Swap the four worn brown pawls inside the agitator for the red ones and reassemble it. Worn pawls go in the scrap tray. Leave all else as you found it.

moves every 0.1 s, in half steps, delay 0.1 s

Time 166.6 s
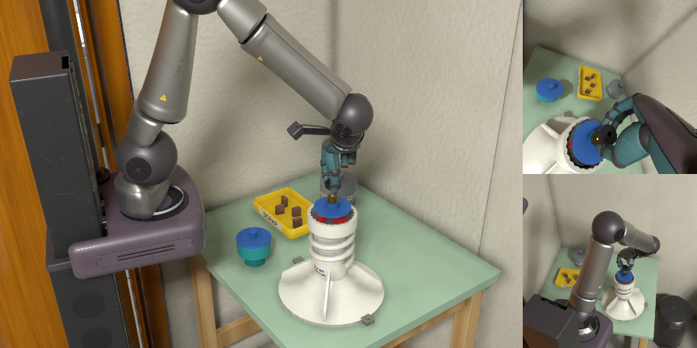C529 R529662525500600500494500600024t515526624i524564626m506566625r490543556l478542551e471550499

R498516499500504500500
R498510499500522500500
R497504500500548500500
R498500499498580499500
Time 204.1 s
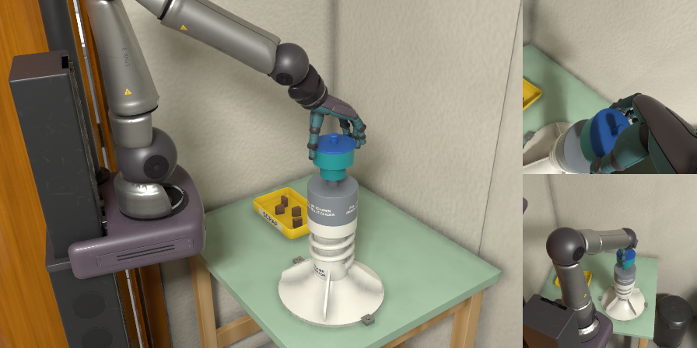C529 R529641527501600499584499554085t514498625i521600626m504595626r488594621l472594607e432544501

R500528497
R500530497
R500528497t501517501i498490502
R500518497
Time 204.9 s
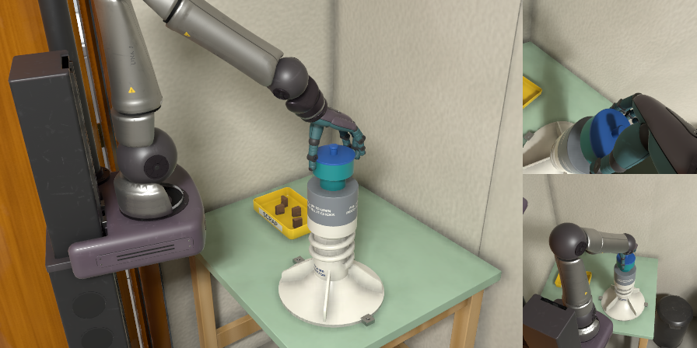C529 R529647527502600500584499554084t515498625i520599626m504595626r488594621l472594607e436543503

hold
Rt499513501i500494501m501493500l500499501
Rt500504500i500498500m500498500l500500501
R498498499t500499500i500501500m500501500r500501500l500501500
Rt500497500i500504499m500503500r500504500l500503499
R498494499t500496500i500505499m500505500r500506500l500506497
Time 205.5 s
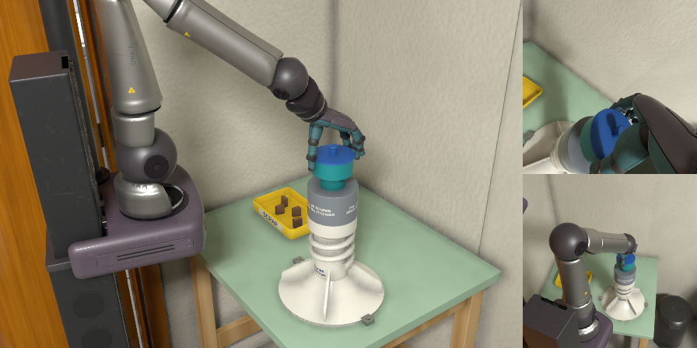C529 R529647527502600500584499554087t515496624i520601626m504596626r488594621l472594607e436543503

R498490499t500485494i500519489m500520494r500520495l500516490
R500482500t501475487i501529478m500527487r500531485l499525482
R501468498t500471480i501524482m500527484r500526486l497525479
R501454498t498482487l497516485
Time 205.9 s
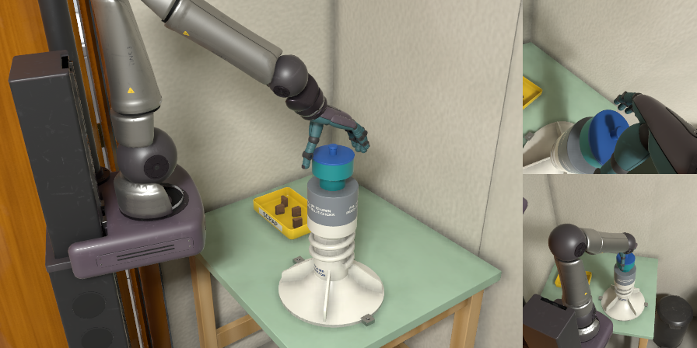C529 R528646527502600500584499554096t515476617i520623612m504618617r488620613l472613596e435543502

R505436494t500493492i500503498m500508493r500507494
R509426487l499504495
R524414473m500501499
R538412458l499504495
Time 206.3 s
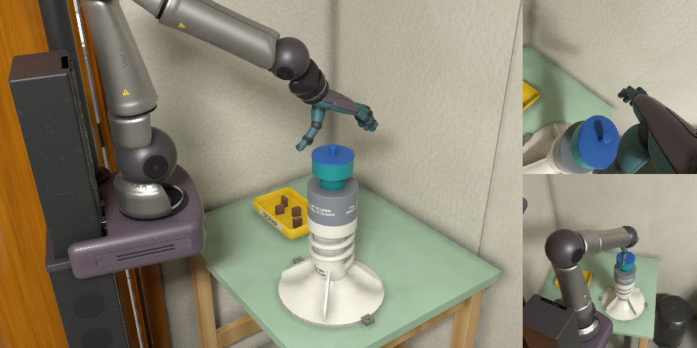C529 R530636526502600500584498554096t515464606i521630606m504630608r488630605l470622587e430544500

R550418445
R553430440
R547446448
R536460460
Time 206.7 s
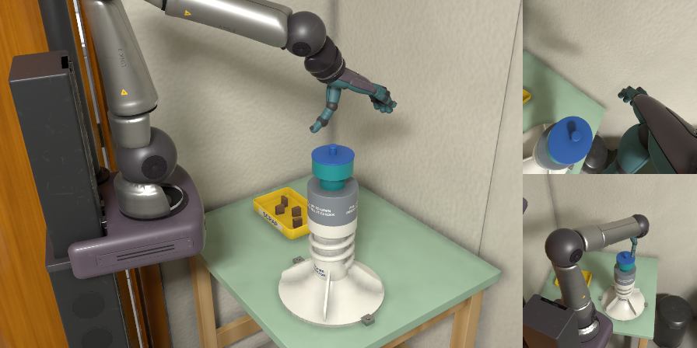C529 R537624518502600500584498554096t515464606i521630606m504630608r488631604l470624585e431544501

R522476476
hold
hold
hold
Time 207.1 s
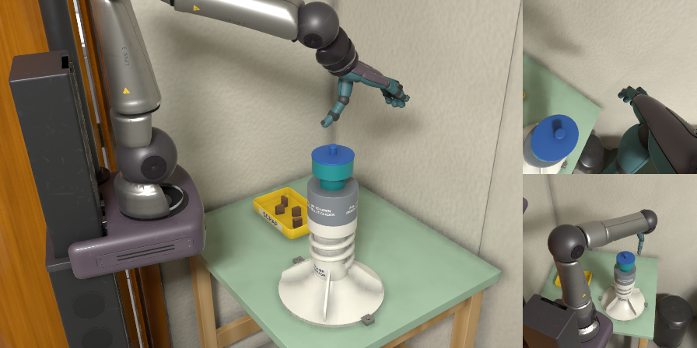C529 R541620514502600500584499554096t515464606i521630606m504630608r488631604l470624584e434543502

hold
hold
hold
hold
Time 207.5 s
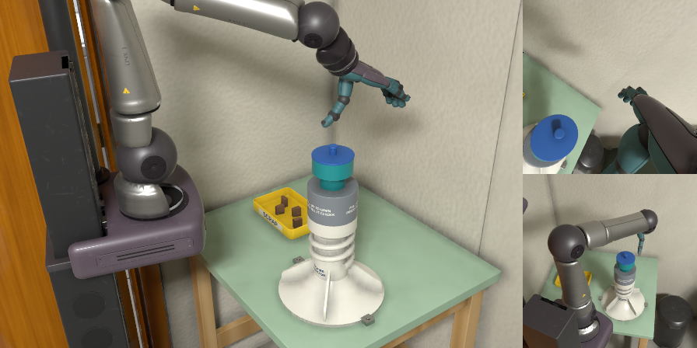C529 R541620514502600500584499554096t515464606i521630606m504630608r488631604l470624584e435543502

hold
hold
hold
hold
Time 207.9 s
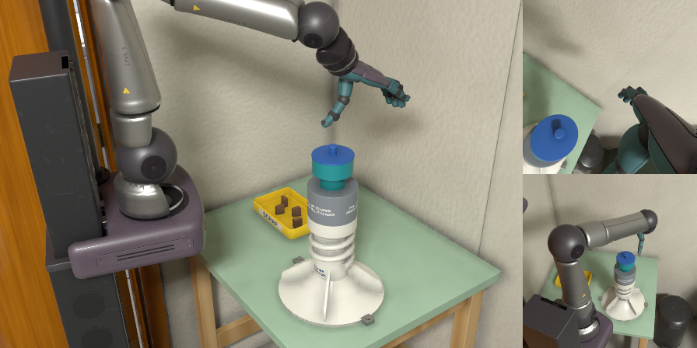C529 R541620514502600500584499554096t515464606i521630606m504630608r488631604l470624584e434543502

done
